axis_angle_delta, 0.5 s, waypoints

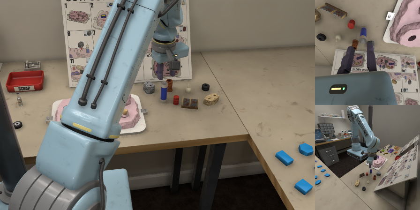R 319 484 106, 0 0 -100, -94 -34 0, 32. Camera 134 -321 631, 17 77 -61, 98 -18 4

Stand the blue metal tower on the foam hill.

position: 0.1 0.3 -4.6; rotation: 0.05 -0.04 -1.00 0.5
